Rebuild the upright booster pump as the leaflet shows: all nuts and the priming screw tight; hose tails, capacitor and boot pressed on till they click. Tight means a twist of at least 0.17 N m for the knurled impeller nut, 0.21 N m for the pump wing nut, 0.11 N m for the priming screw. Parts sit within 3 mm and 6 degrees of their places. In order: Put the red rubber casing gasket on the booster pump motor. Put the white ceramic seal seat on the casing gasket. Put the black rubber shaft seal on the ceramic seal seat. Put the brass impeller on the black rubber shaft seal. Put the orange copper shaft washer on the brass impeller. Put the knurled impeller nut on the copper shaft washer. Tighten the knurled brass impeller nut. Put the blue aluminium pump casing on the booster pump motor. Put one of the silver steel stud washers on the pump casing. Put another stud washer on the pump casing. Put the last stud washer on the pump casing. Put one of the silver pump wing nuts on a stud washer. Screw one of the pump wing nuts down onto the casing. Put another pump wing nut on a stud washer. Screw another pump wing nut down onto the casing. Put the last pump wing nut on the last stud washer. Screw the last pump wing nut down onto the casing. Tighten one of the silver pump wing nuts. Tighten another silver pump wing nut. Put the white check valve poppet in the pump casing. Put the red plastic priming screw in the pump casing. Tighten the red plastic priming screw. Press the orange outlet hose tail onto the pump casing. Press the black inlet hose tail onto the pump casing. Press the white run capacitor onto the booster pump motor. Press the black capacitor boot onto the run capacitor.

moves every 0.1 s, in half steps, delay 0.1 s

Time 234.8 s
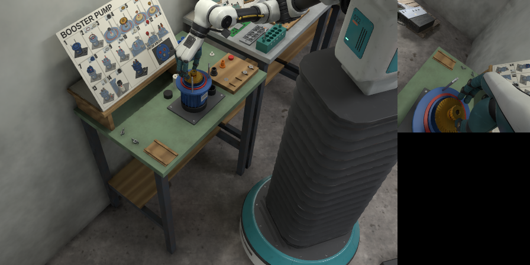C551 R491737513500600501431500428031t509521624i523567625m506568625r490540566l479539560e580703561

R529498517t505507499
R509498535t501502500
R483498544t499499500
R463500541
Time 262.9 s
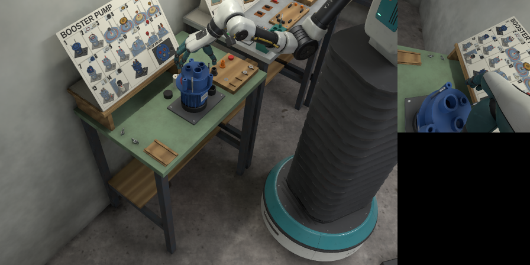C551 R496727513494600505401495484096t515482620i521609623m504611622r488612619l471609599e591718531

R502496502
hold
hold
R504496499
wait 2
R502496500
R502500500500502500500
R500506500500504500500
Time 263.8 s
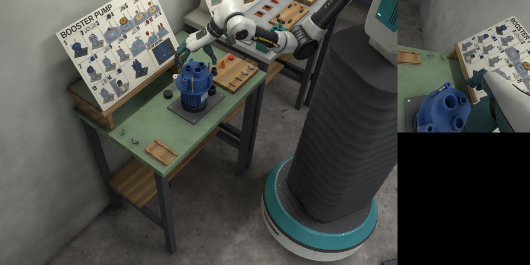C551 R497727513494600505401495484096t515482620i521609623m504611622r488612619l471609599e591718531

R502510498500506500500
R502510498
R502510498500504502500
R502510498
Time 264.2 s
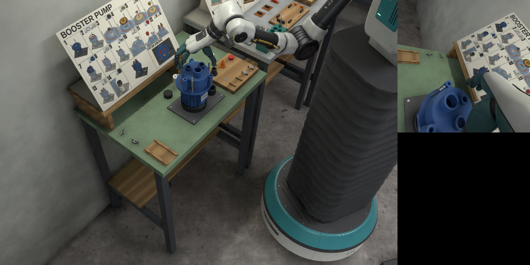C551 R496729513495600505401495487096t515482620i521609623m504611622r488612619l471609599e591718530

R502510500
R502510500
R502510500
R502510500
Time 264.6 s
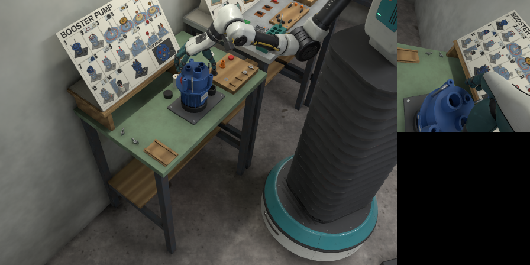C551 R496731513494600506401495488096t515482620i521609623m504611622r488612619l471609599e592719530

R502510500
R502510500
R502508500
R502508500
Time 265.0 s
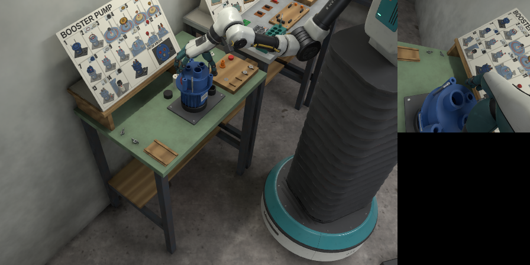C551 R496734513494600506401495488096t515482620i521609623m504611622r488612619l471609599e593719531

R502508500
R502510500
R500510500
R500510500
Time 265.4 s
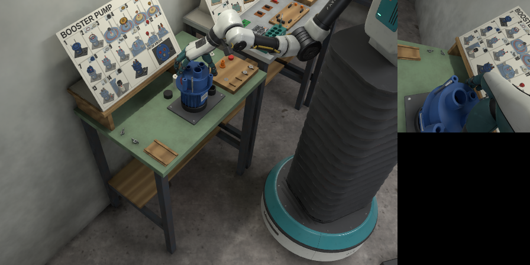C551 R496736513494600506401495488096t515482620i521609623m504611622r488612619l471609599e594720531

R502510500i500504498
R504510499i501504497
R504508499i501504497
Ri501504496
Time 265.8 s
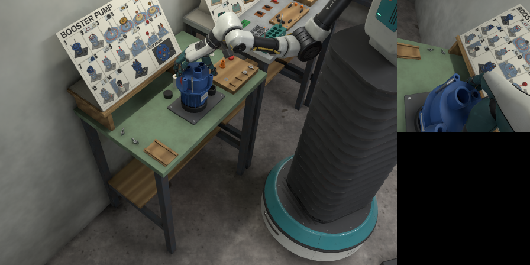C551 R496739514494600506401495488096t515482620i521611622m504611622r488612619l471609599e595720532

hold
R502496498i500499498
Ri500498501
hold
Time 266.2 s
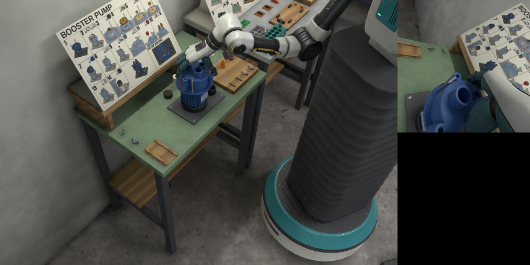C551 R496739514494600506401495488096t515482620i522613619m504611622r488612619l471610599e595720532

hold
R502496498i500499501
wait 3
Rt500505503i500496503m500496503r500495503l501492505
hold
Rt500506502i500494502m500495502r500495502
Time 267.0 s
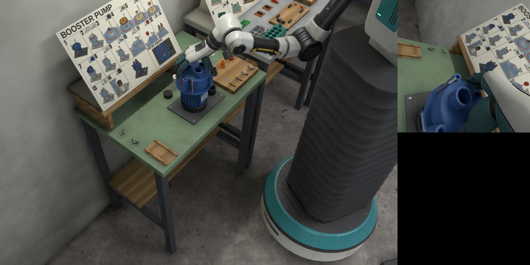C551 R495739513494600506401495488096t515483621i521610622m504611623r488611620l472608600e595720531

Rt500502501i500499501m500494501r500494500l499496502
R502498500m500494500l499496502
Ri500501500m500495500r500495500l499495502
Rm500495500r500494500l499494502
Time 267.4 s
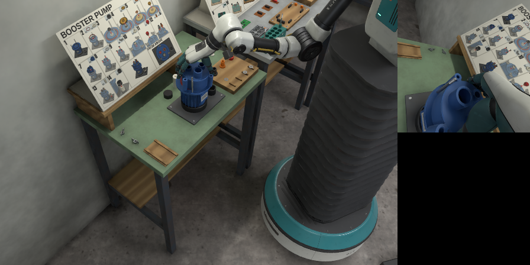C551 R496739513494600506401495488096t515484621i521609623m504603625r488603621l474597606e595720531

Rm500495500r500494500l499494502
Rt500505502i500496501m500499500r500499500
Rt500523506i499488504m500496500l498510496
Rt501540506i499481505m500491500
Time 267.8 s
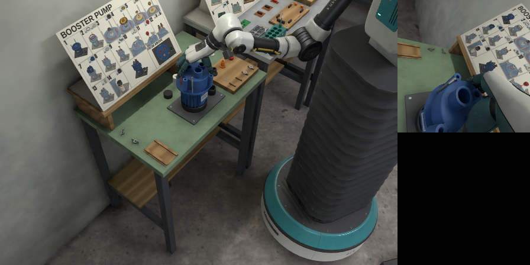C551 R496739513494600506401495488096t515483621i521609623m504600625r488597621l474586610e595720531

Rt501549504i499477505m500487500
Rt501545503i499476505m501486500l498504499
R498500500500500500500t500541502m501485500l499500500
R498498500l499499501
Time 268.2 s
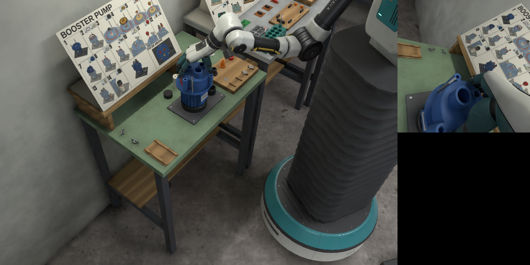C551 R496739513494600505401495488096t516492624i521606624m504600625r488598621l473595607e595720531

R498494500i500476505m500483500l499503499
R496486501
R496478501
R496468501
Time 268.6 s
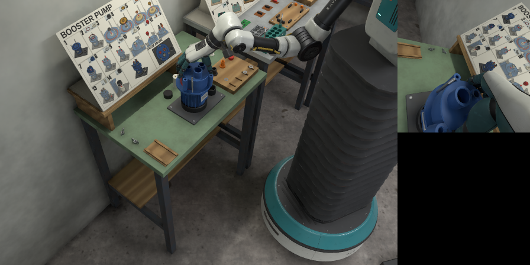C551 R496738513495600505401496488096t516492624i521606624m504600626r488598621l473596607e594720531

R498464500
R500468500
hold
hold
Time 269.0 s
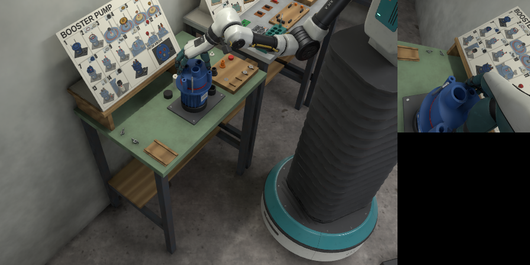C551 R495735514495600505401495488092t514495625i522604625m503601626r488598621l473598606e593719531

Rt502536501i498479503
hold
R502494498498502500500
R502498502490504502500
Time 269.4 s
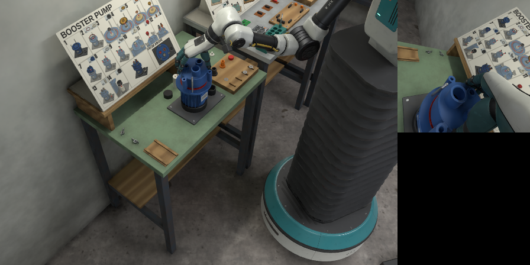C551 R495734514494600506401495488092t514495625i522603625m503601626r488598621l472598606e592719531

R501500506482506503500
R500504510478508504500
R501504508482508503500i498480504m502481500l500499501
R503508506
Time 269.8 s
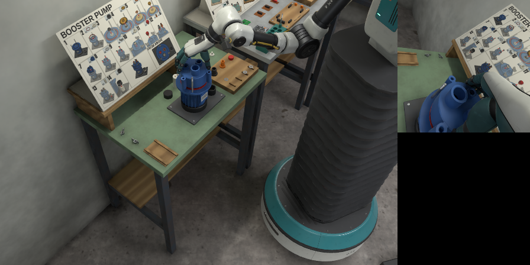C551 R494735514493600497401493492092t514495625i522603625m503601626r488598621l472598605e593719536

R504508499
R504508497
R504508497
R504508497
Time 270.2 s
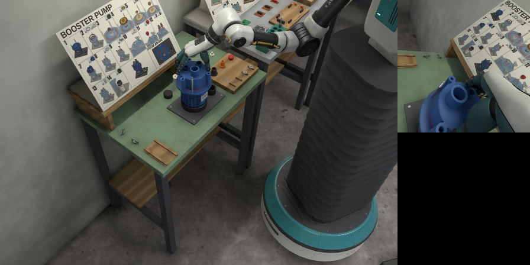C551 R494737515492599493400492495092t514495625i522604625m503600626r488598621l471598606e595720538

Rt502535502
hold
hold
R500498498500500500500
hold
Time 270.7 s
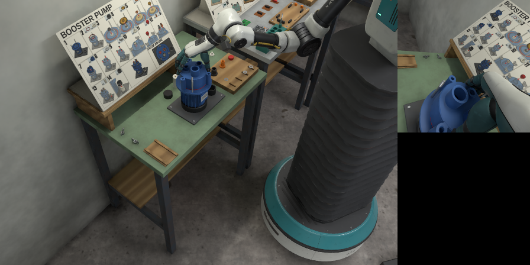C551 R494737515491599492401491495093t514494625i521604625m503600626r488598621l471598606e595720538

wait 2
Rt501521503i499488503m501489500
Rt500503501i500498501m500498500
Rt500498500i500501500m500502500r500502500l500501499
Rt500498499i500503499m500504500r500504500l500503498
Rt500496498i500507497m501509498r500511498l500509494
Rt501491496i500508496m501509497r500512497l500510494
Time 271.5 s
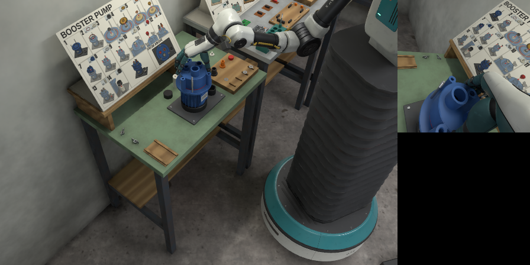C551 R494737515491599492401491495096t514490624i521606624m503602626r488600622l471598605e595720538

Ri500505497r500508498
Ri500503498
Ri500502498m500501499l500501499
Rt500499499
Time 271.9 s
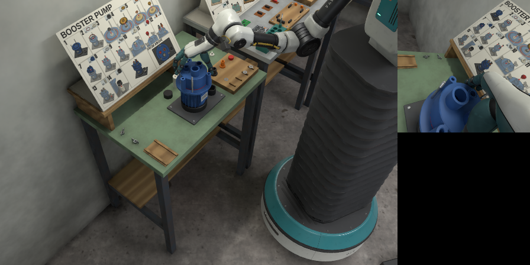C551 R494738515491599492401491495096t516482620i521608623m504611623r488612619l471608599e595720538

R504496499
R504494499t500501501l501500501
R506486497502498498500
R504468497l501500500
R504446499500502500500
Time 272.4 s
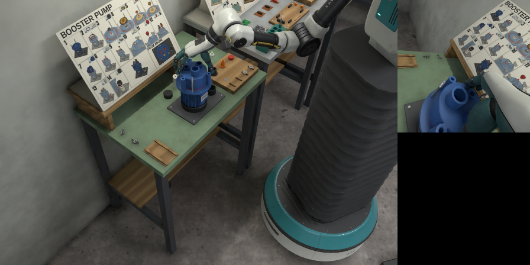C551 R494736515492599493401492494096t515482620i521607624m504611623r488612619l472609599e595720538

R509428507502508498500l499501499
R521426515503516495500l499504498
R535444529505526493500
R547468539505534491500l499502498
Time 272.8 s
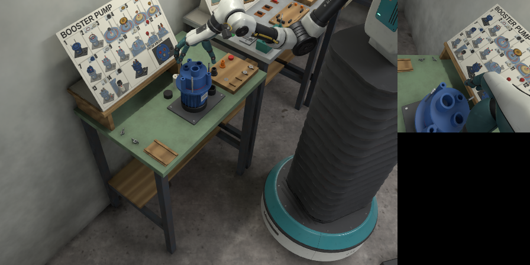C551 R497724517494600494400494501096t515482621i521607624m504611623r488612619l472609599e591718537

R552480544507538491500
R549486541507536491500
R542498534507532491500
R532508525505522493500
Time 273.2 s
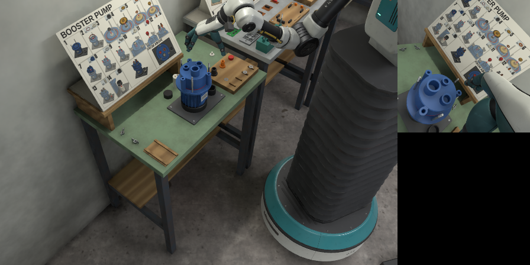C551 R506721525498600499403499524096t515482621i521607624m504611623r488612619l471609598e593719537

R518506513503512495500l501500501
hold
hold
hold
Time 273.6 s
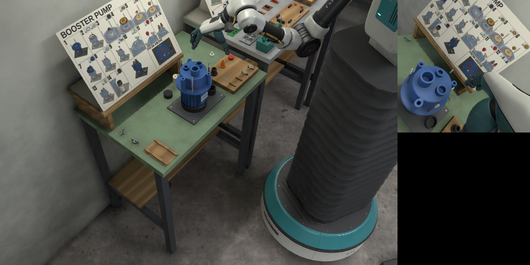C551 R509722528501600500405501532096t515482621i521607624m504611623r488612619l472609599e595720537

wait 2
B501502498
B505507493
B509513486
B514519480
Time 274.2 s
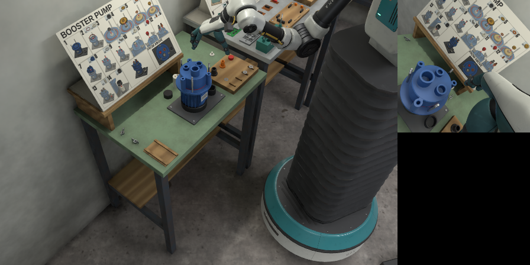C551 R509722528501600500405501532096t515482621i521607624m504611623r488612619l472609599e595720536

B518524474
B522530469
B526535464
B530540458
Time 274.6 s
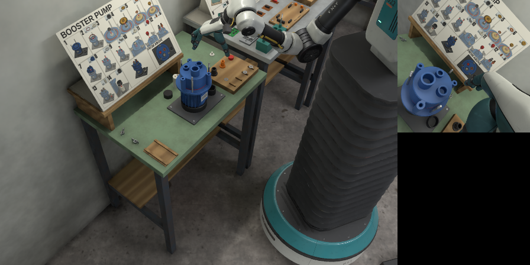C551 R509722526501600500408501539096t515482621i521607624m504611623r488612619l472609599e595720528

B534543453
B537547448
B539550445
B542554442
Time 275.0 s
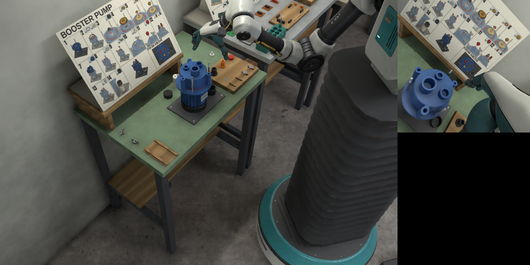C551 R508722523501600500414501551096t515482621i521607624m504611623r488612619l472609599e594720514

B544556440
B546558438
B547559436
B548560435
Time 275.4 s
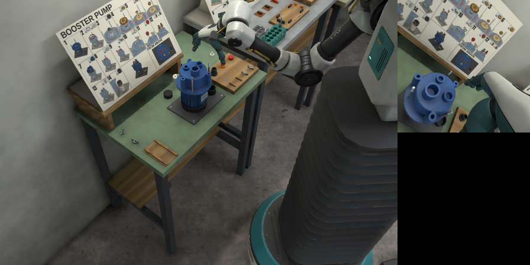C551 R507722519501600500424501565096t515482621i521607624m504611623r488612619l472609599e589720496

B548560434
B547559436
B547558436
B545557438
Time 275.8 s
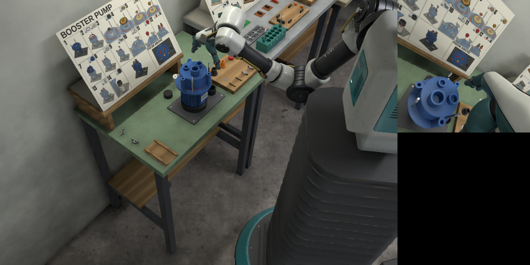C551 R504722516501600500437501578096t515482621i521607624m504611623r488612619l472609599e581720478

B543555440
B542553443
B539549446
B536546450
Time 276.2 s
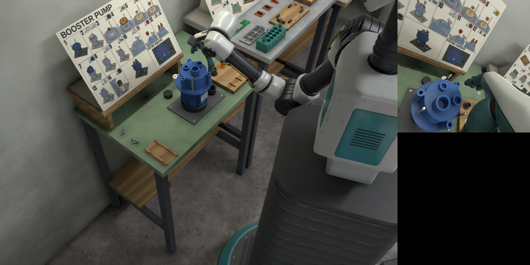C551 R502722513501600500451501587096t515482621i521607624m504611623r488612619l472609599e571720462

B532542455
B529538460
B525533465
B521527470
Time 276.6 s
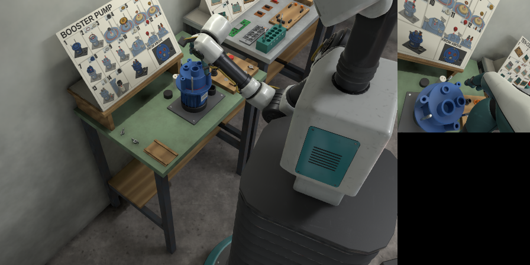C551 R499722511501600500464501593096t515482621i521607624m504611623r488612619l472609599e561720452

B516522476
B512517482
B507511489
hold
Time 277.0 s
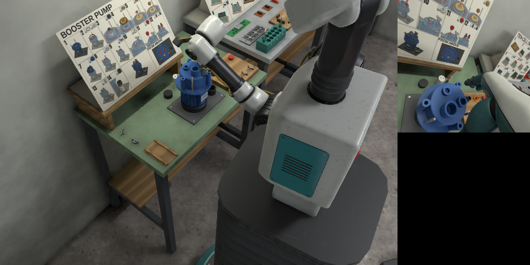C551 R498722510501600499470501596096t515482621i521607624m504611623r488612619l472609599e556720446

hold
hold
hold
hold
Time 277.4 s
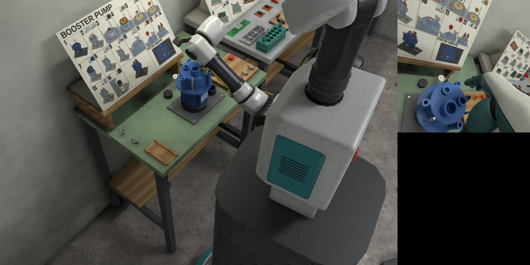C551 R498722511501600499471501596096t515482621i521607623m504611623r488612619l472609599e555720446

hold
hold
hold
hold
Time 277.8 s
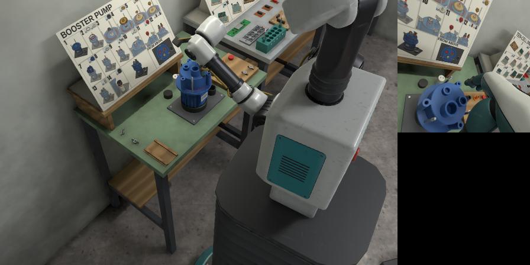C551 R498722510501600499471501596096t515482621i521608623m504611623r488612619l472609599e554720445

Ri500503498
Rt500501500r500499500
Rt500502501i501501499m501499501r500481502l500496502
Rt500504502i502500500m502497502r500446490l501469508
